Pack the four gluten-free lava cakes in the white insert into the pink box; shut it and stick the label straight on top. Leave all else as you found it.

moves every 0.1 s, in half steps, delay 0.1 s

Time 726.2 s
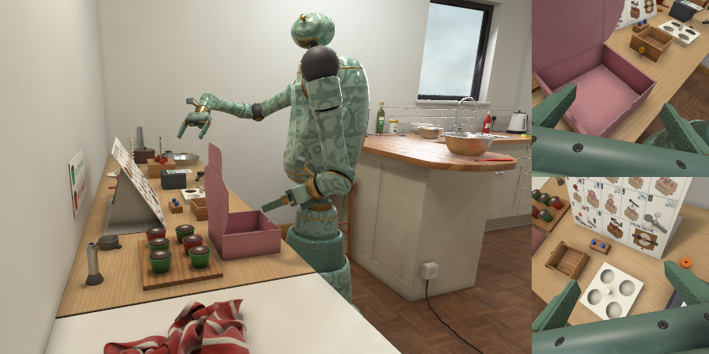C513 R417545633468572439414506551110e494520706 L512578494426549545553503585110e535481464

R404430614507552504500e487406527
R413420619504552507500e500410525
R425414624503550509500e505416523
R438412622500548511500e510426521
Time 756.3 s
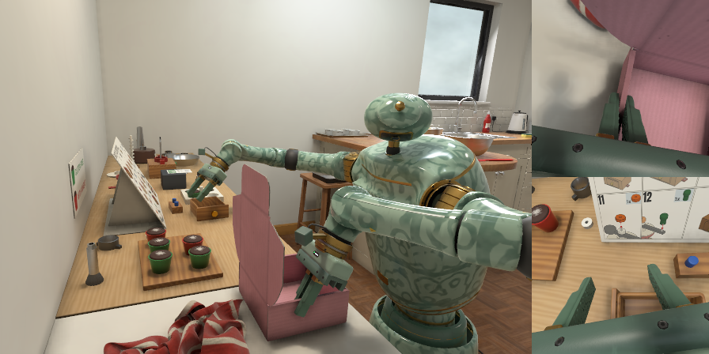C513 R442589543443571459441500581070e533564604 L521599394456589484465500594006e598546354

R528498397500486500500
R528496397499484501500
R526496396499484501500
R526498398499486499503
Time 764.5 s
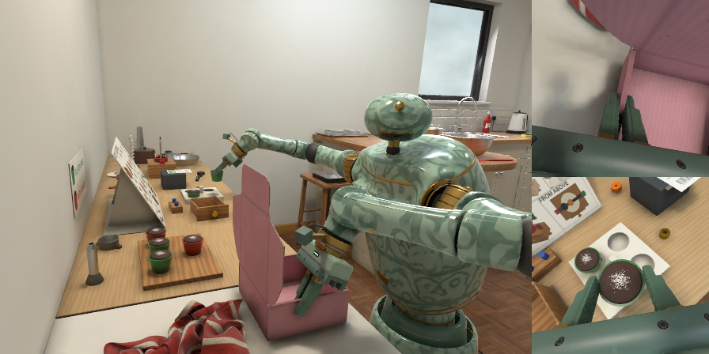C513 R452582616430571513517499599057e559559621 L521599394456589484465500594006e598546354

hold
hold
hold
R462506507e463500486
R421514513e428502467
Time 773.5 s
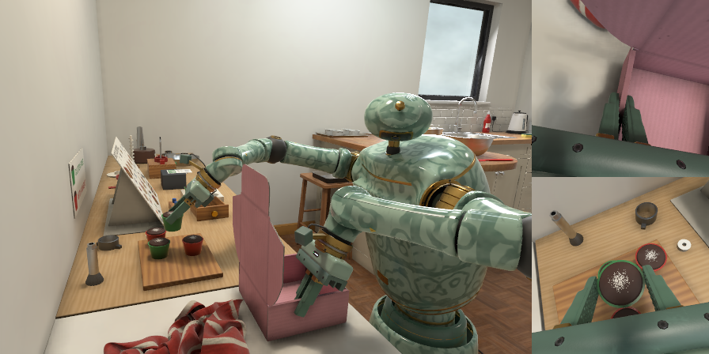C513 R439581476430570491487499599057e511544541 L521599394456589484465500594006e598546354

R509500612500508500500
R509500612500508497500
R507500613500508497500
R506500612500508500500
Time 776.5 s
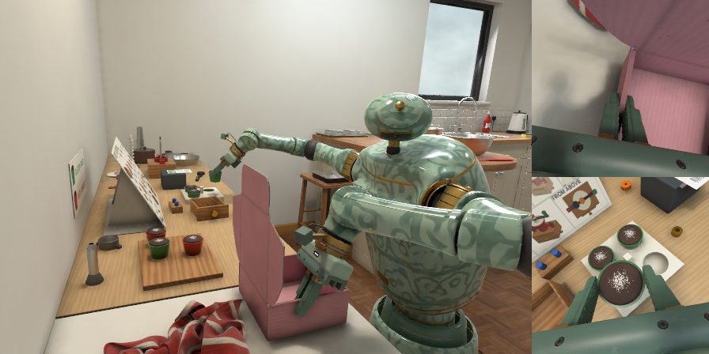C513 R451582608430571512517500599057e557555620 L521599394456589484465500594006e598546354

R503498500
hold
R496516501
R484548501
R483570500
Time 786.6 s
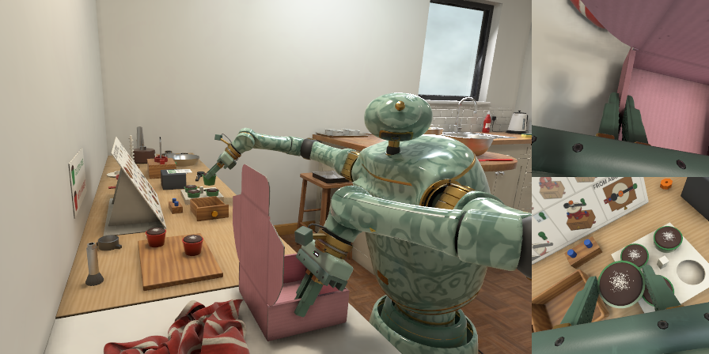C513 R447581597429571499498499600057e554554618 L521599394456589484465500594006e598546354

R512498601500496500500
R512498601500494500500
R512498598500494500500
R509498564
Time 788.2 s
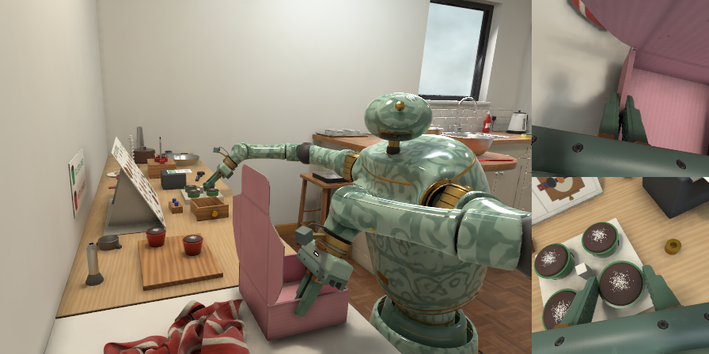C513 R441600627430571494492500600057e550559616 L521599394456589484465500594006e598546354

hold
hold
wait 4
R501498499500500500507
hold
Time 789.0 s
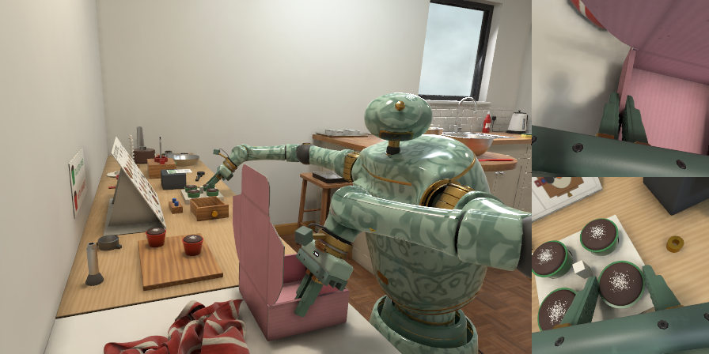C513 R441601627430571495492499600057e550559616 L521599394456589484465500594006e598546354

hold
hold
R501482501 L500488506
R503446500 L496468516
R507426487500498497497 L488460534
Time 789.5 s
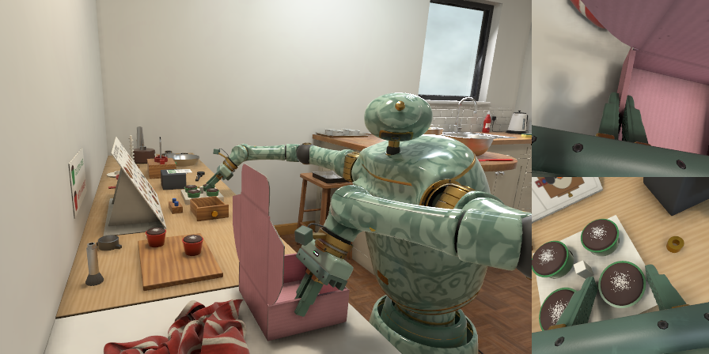C513 R441600627430571494492499600064e550559616 L521599394457589484465500594006e598545354

R516434465503496492500 L480474562
R525450439503496486500 L471490582
R533460420502494482500 L469496592
R540468410503492480500 L471498593e412470553
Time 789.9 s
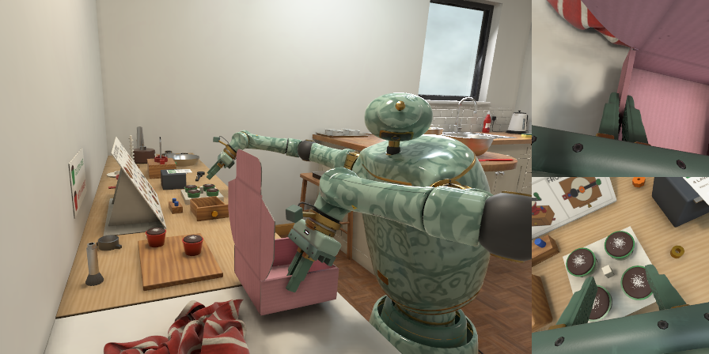C513 R444586619434575494489499599064e551555617 L517593406457589483464501593006e585539359

R540478410503492477497 L469500594e415472559
R540490413503492477500e487482493 L469498594
R539500411503490477497 L468498593
R535498430500492483500 L471496593
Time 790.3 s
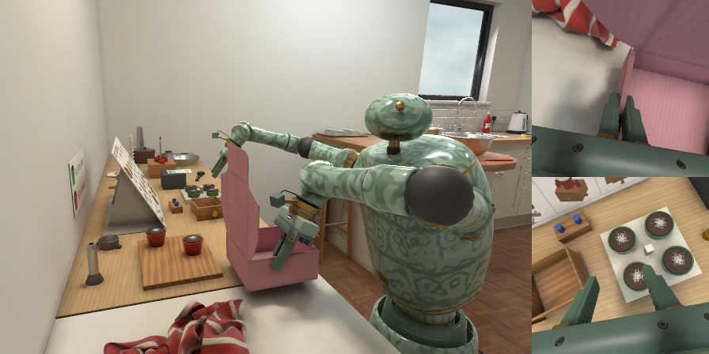C513 R452582599447584492483498599058e550552616 L510593427457589483464501593006e566533373

R519500465500496492497 L471500593
L468500593
R501502499499500499497 L469498594
R501500499 L469498592
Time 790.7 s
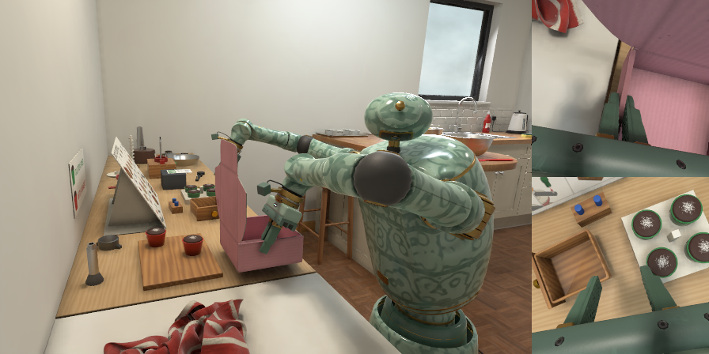C513 R456581590454588491480499598052e548550615 L504593445457589483464501593006e551531391

R501498499500500500497 L469500589
L474504579
R500498500500500500497 L480510562
L487518541
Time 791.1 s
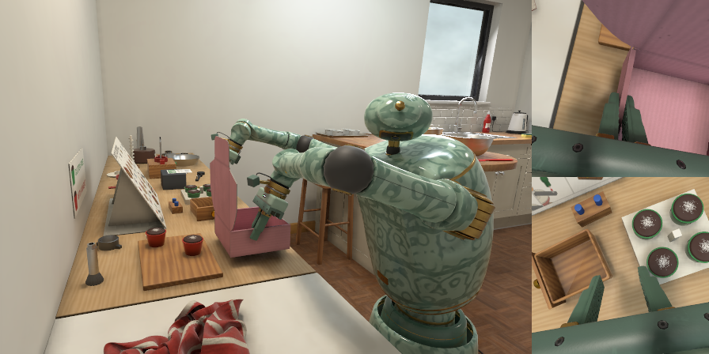C513 R456582590454588491480499598046e548550615 L496594467457589483464501593006e542532410

R501498499500500500497 L493528521
L496526507501500501518
R503498500500500500497 L499512501
hold
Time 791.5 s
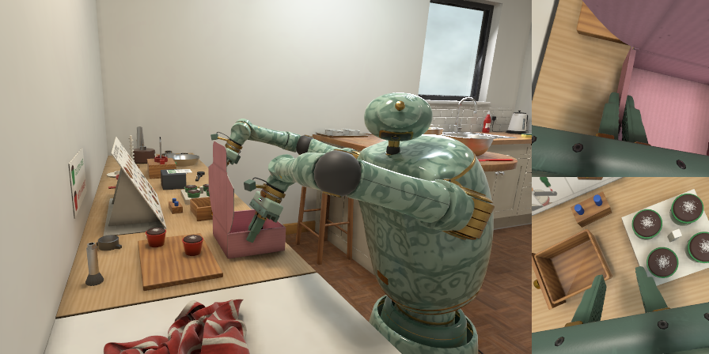C513 R456582590454588491480499598040e548550615 L494599474457589483464500593014e540536415

R503498500500500500497
L501494499
R500500500500500500497 L501486499
L506466503500500500506
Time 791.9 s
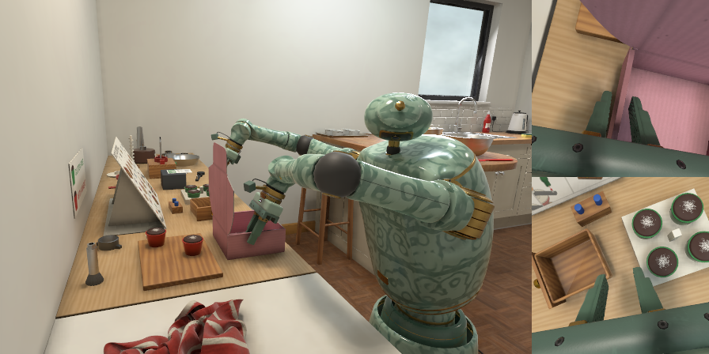C513 R456581590454588491480499598034e548550615 L494599474456588484465500593024e540536415

R501498499500500500497 L514434506
L519418487499504504500
R503498500500500500497 L516430445498508513500
L511444411498510518500
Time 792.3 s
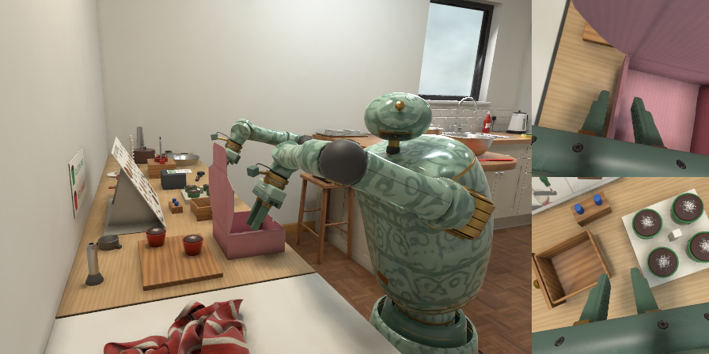C513 R456582590454588491480500598028e548550615 L496587473455588484466500594030e543529414

L509448401497512520500
L511450403497512520500
L512452401497512520500
L515456401496512518500
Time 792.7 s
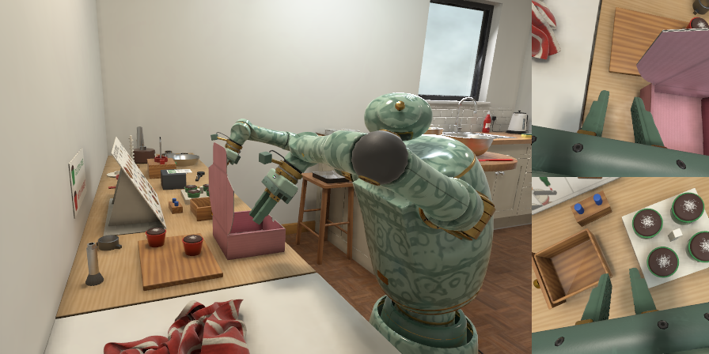C513 R456582590454589491480500598025e548550615 L498575453441580488475496597030e555524392

L516462403497512517500
L519472405497510514500
L522480405496508510500
L523486407496506504500e587524440
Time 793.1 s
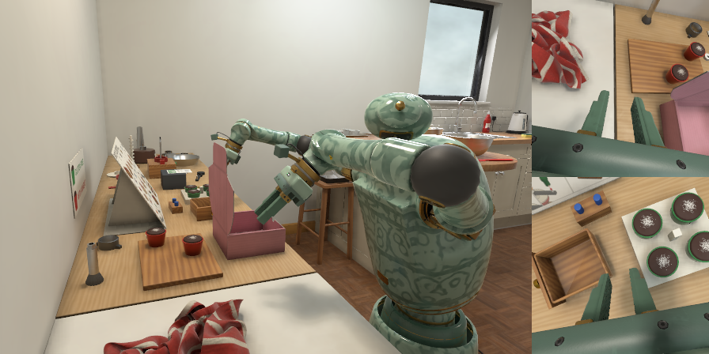C513 R456582590454589491480500598025e548550615 L502567431430571492484496599030e572527371

L525492408494506503500e585532447
L525496408496506504500e585544453
L526500407496506504500
L522498422496506504500
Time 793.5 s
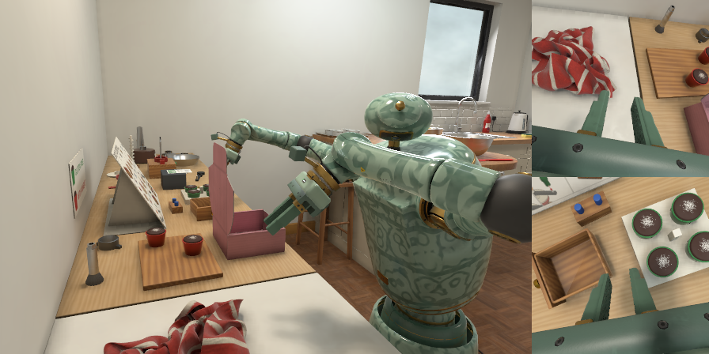C513 R456582590454589491480500598025e548550615 L507565411427568494490498599030e592535358

L512498463
hold
hold
hold
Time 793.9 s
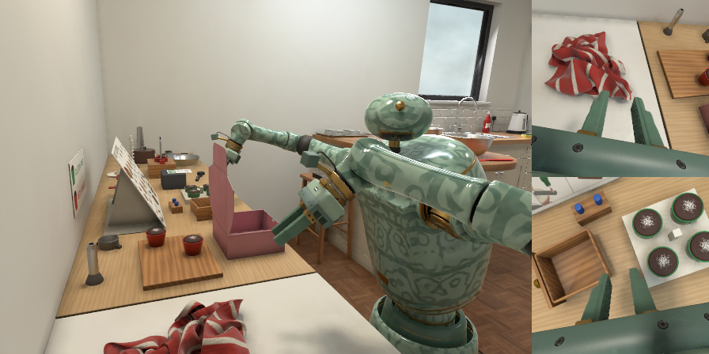C513 R456582590454589491480500598025e548550615 L510565401426567495493500600030e601541354

hold
hold
L500498500
L500496500
hold
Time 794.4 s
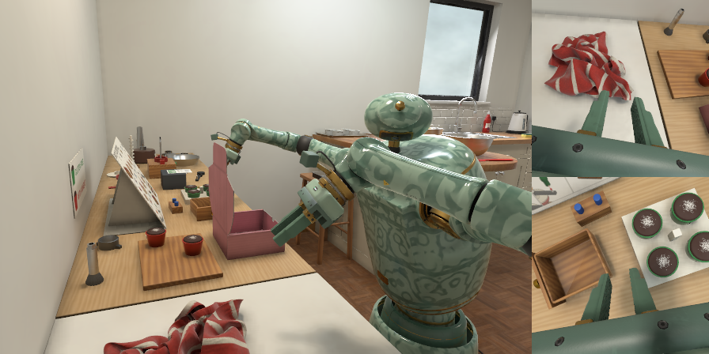C513 R456582590454589491480500598025e548550615 L510565401426567494492500600030e601541354

hold
hold
B500498501
B498491503
B496480507
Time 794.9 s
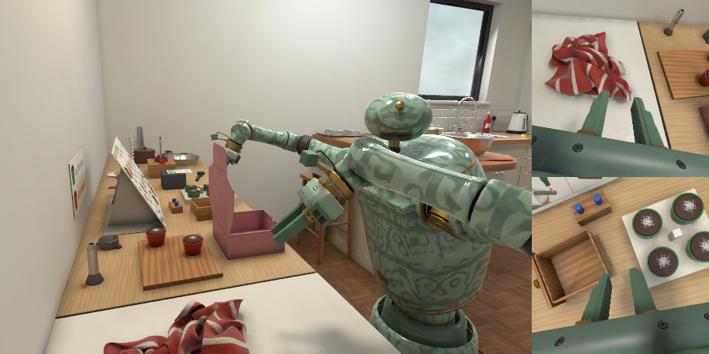C513 R456582590454589491480499598025e548550615 L510565401426567494492500600030e601541355

B494470512
B492462515
B491455518
R501498501 B490451519
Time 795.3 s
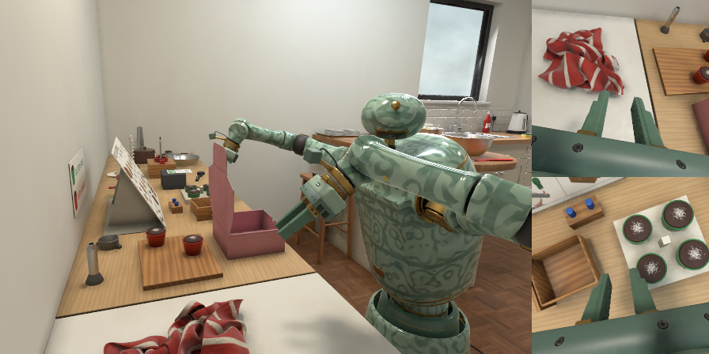C513 R453582596455589490477499597025e544550624 L512565409426567492489500599030e606541366

B490449520
B490449520
B491452518
B492457516
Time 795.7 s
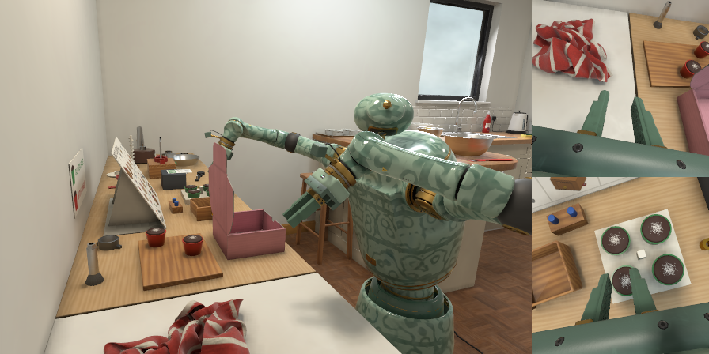C513 R447582608455589487471500596025e536550641 L517565425427567487483500599030e613541387

B493466514
B495475510
B497484506
hold
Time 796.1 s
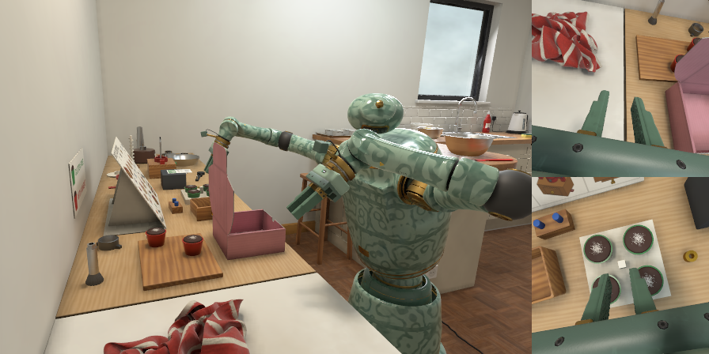C513 R442582615456589485467500594025e529550653 L520565435427567484479500598030e617541402

hold
hold
hold
hold
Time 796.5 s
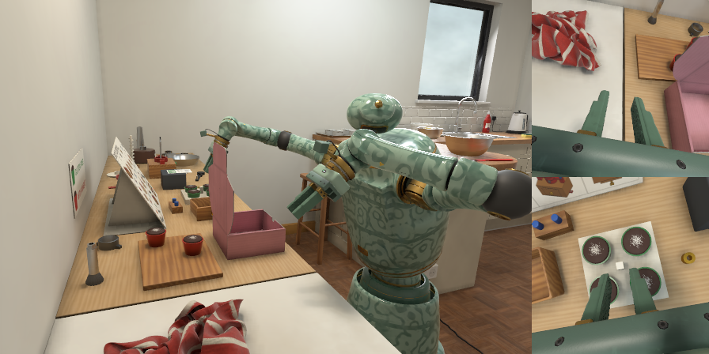C513 R441581616456589485467499594025e528550654 L520565436427567484478500598030e618541404

hold
hold
R496532496
R490564490
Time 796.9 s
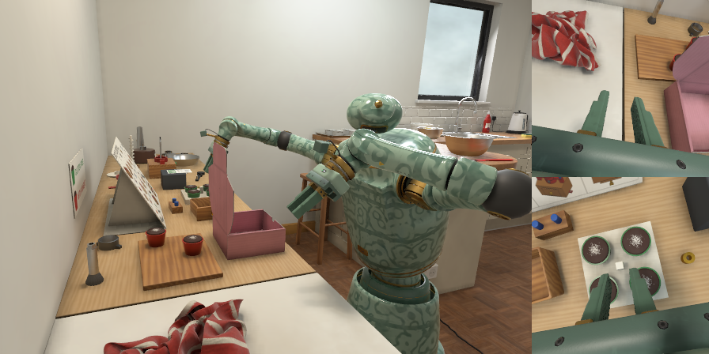C513 R441582616456588485467500594025e528550654 L520565437427567484478500598030e618541404

R487572490499500501500
R487562490
R486552491
R483542491
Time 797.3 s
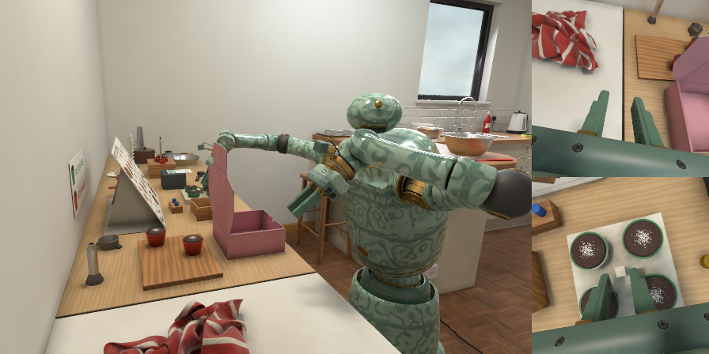C513 R438597614456588485467500594025e527554653 L520565437427567484478500598030e618541404

R489522494
R497504500
R501498501
R501498501500500500496
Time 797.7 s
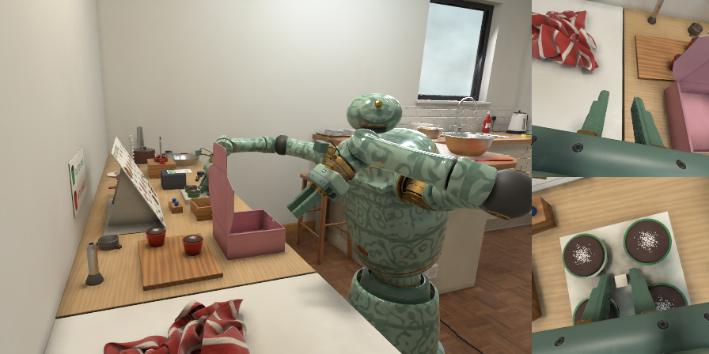C513 R436602613455588485467500594025e525555652 L520565437427567484478500598030e618541404

hold
R501498499500498500496
hold
R501498499500500500496
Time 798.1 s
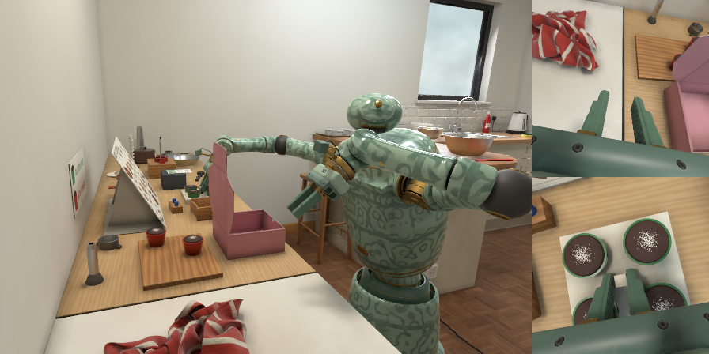C513 R436602613456588485466500594017e525555652 L520565437427567484478500598030e618541404

hold
R501500501500500500496
hold
R501500501
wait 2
R500462500
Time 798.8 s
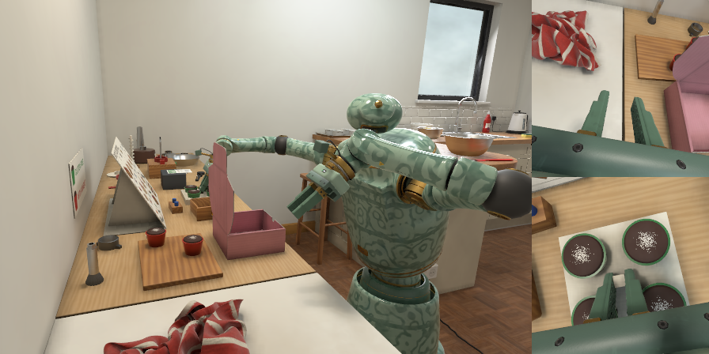C513 R436602613456588485466500594014e525555652 L520565437427567484478500598030e618541404

R500426500
R503406497
R507410493
R514426478
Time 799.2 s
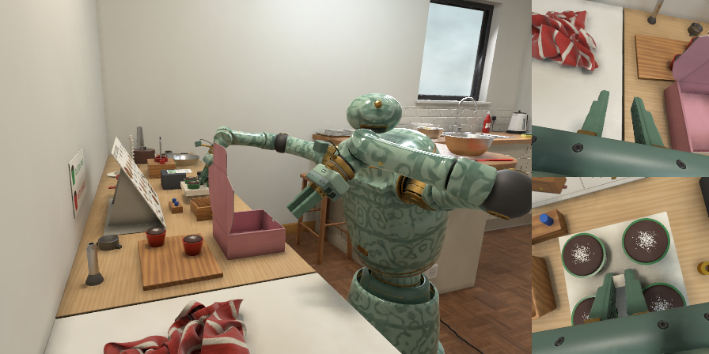C513 R436590613456589484466500594014e525552651 L520565437427567484478500598030e618541404

R524448459e499476496
R536468440
R549484424
R553494414
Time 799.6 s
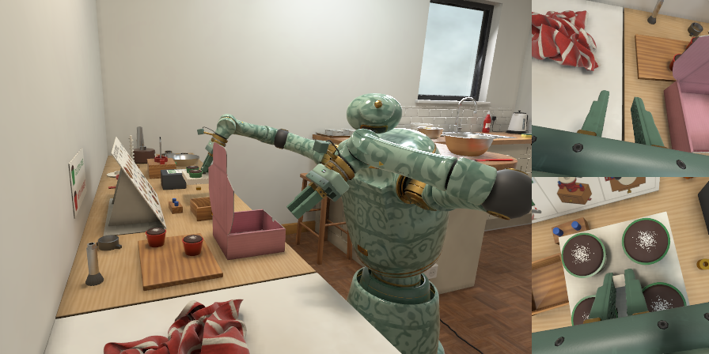C513 R441578604456588485466500594014e524547650 L520565437427567484478500598030e618541404

R556496411
R557496410
R557496410
R556496411497498500500e476480467
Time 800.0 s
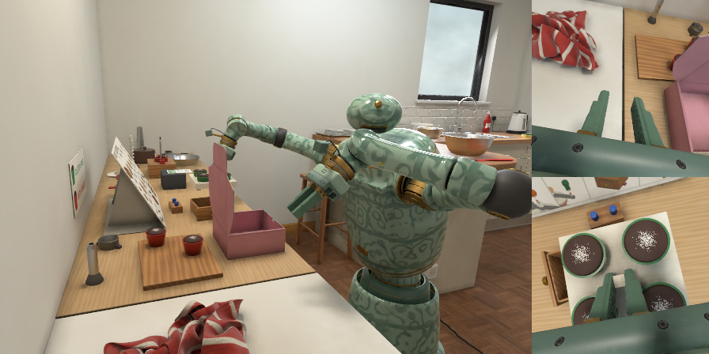C513 R453578585456588485467499594014e521546647 L520565437427567484478500598030e618541404

R555496413
R556496411
R557496410500498500500
R557496410
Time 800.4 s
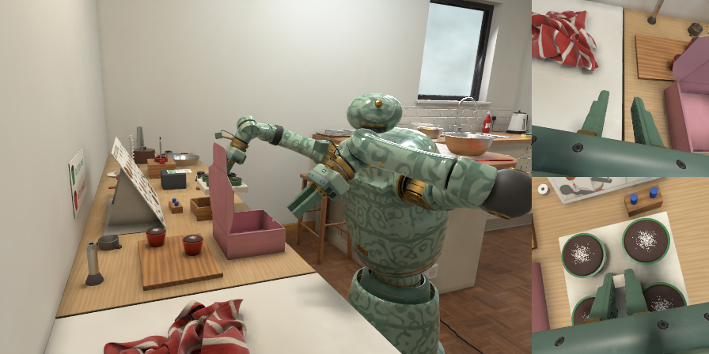C513 R464577565456588484466500594014e516542639 L520565437427567484478500598030e618541404

R556496411
R556496411
R556496411e475474426
R556496411499498499500e480474419
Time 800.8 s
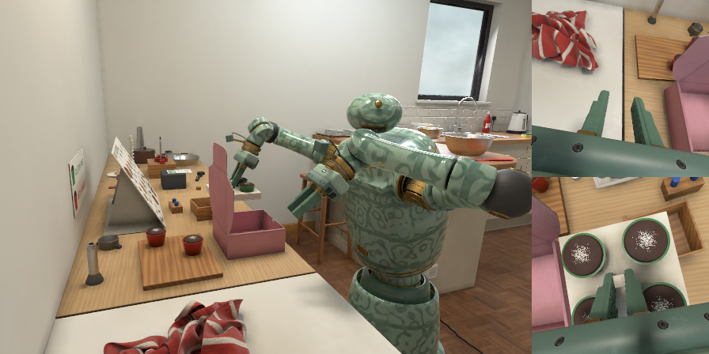C513 R475577547456588484466499594014e508538624 L520565437427567484478500598030e618541404

R556496414
R557496413
R553496417499498501500
R533496451
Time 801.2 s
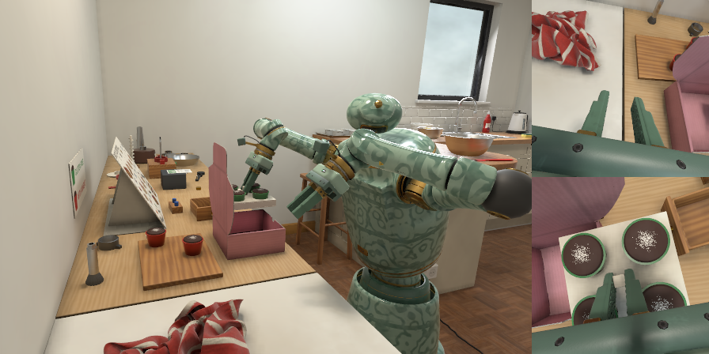C513 R488577525456589484465500594014e504532604 L520565437427567484478500598030e617541404

R511496486
hold
hold
hold
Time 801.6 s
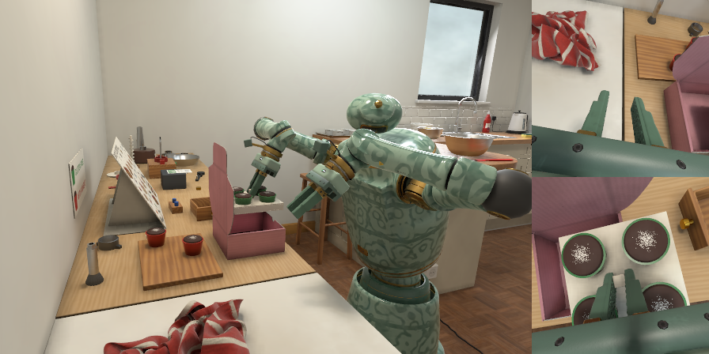C513 R492577518456588483465500594014e504532598 L520565437427567484479500598030e618541404

hold
R499496462
R495496424500502500500
R495500412
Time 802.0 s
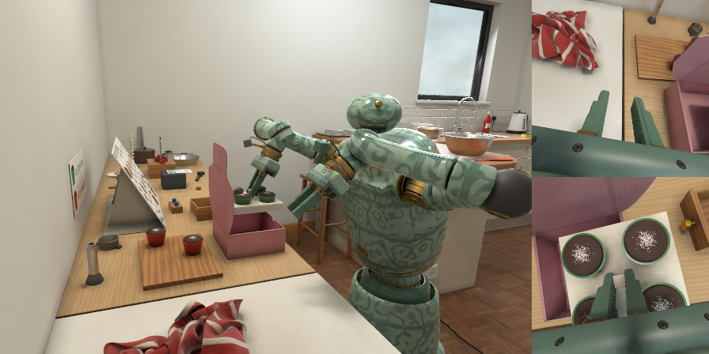C513 R492576515456588483465500594014e504531594 L520564437427567484478500598030e618541404

R496504422
R498514449
R500528472499500501500
R500544489
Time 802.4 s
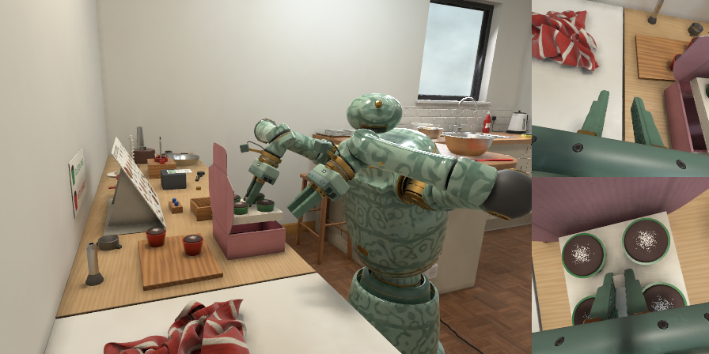C513 R490579499456589484466500594014e505532578 L520565437427567484478500598030e617541404

R501556499
R504568501
R504570501
R503556500
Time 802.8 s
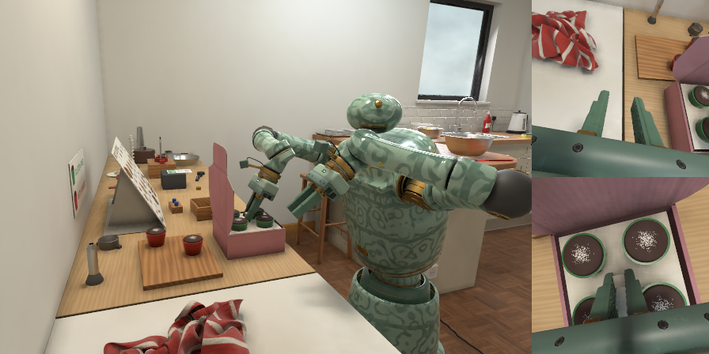C513 R490592497456588484466500594014e503540577 L520565437427567484478500598030e618541404

R501538501
R501514501
R503502503
hold
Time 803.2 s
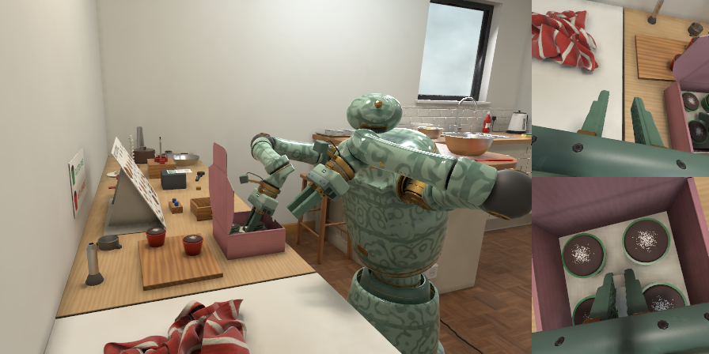C513 R490601497456588484466500594014e502545576 L520565437427567484478500598030e618541404

hold
R501496501 L486492503497514494500
R499496501 L472486503494528486500
L466484503493532484500
R499500501500500500510 L467484504494532486500
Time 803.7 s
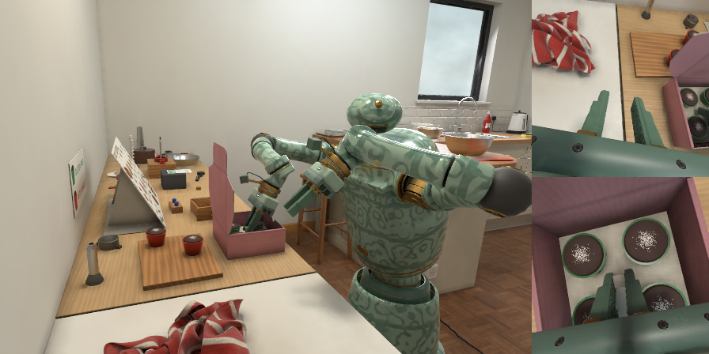C513 R490601497456588484466500594014e502545576 L518564437429569488486502599030e615539404

L467484504494532486500
R501492501500500500503 L467482504494532486500
R506460503 L466482503494532486500
R510428504 L466482503492532486500
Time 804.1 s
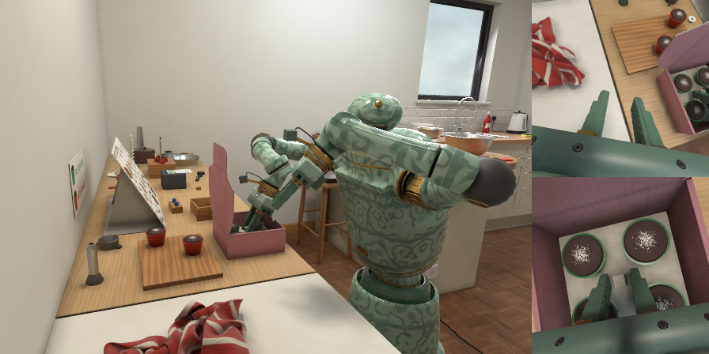C513 R489601497456588484466500594026e502545576 L509560437438578503514507599030e607535406

R506422506501494499500 L463480505492532486500
R497430508501488496500 L462480507494532486497
R486436511501478493500 L463484508494532486497
R480440517504470490500 L465486510493532487500
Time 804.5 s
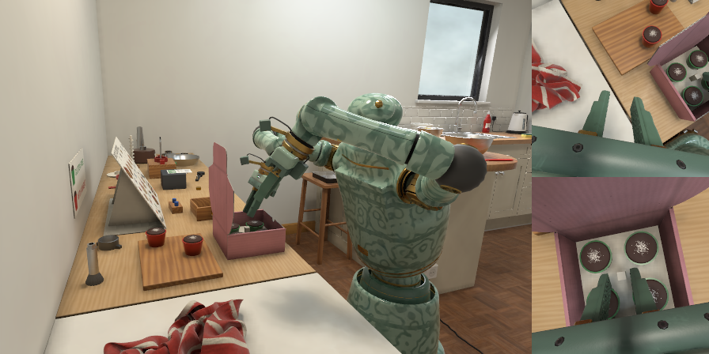C513 R490585499458589483461500592026e503537579 L501556438449585513539509592027e595530411

R479442521507466490500 L467486512492532486500
R480446520506464489500 L473488515493532487500
R479448518506466489500 L476488518496532490500
R480450520506466489500 L477492520499532493500
